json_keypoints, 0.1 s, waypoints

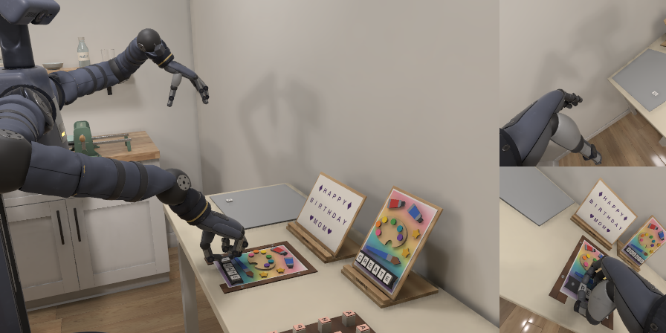R 457 -420 10, 0 0 -100, 100 2 0, 6, tips 17 32 107, 18 60 108, 7 45 63, -10 43 56, -22 42 51. L 498 168 280, 0 0 -100, -100 0 0, 96, tips 15 12 123, 21 -106 124, 4 -106 125, -13 -107 122, -28 -104 102. Camera 253 -1282 495, 28 91 -29, 95 -30 -4
{"right": {"points": [457.1, -419.6, 130.3, 443.8, -419.9, 10.4, 469.8, -419.3, 10.3], "thumb": [17.3, 31.8, 107.0], "index": [18.0, 60.1, 108.4], "middle": [6.6, 45.4, 62.8], "ring": [-9.9, 43.1, 55.8], "little": [-21.7, 41.7, 50.6]}, "left": {"points": [498.1, 167.7, 400.0, 440.0, 167.7, 280.0, 556.0, 167.7, 280.0], "thumb": [15.1, 12.0, 123.1], "index": [21.1, -105.7, 124.2], "middle": [4.0, -106.2, 125.3], "ring": [-12.5, -106.9, 121.6], "little": [-28.1, -104.4, 102.2]}}

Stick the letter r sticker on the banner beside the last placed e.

{"right": {"points": [457.2, -419.7, 125.2, 446.9, -420.0, 5.2, 466.9, -419.6, 5.1], "thumb": [18.2, 35.8, 105.0], "index": [19.0, 56.2, 106.4], "middle": [6.6, 44.7, 63.4], "ring": [-10.0, 43.3, 55.7], "little": [-21.1, 40.7, 51.1]}, "left": {"points": [498.2, 167.0, 399.9, 440.1, 167.0, 279.9, 556.1, 167.0, 279.8]}}
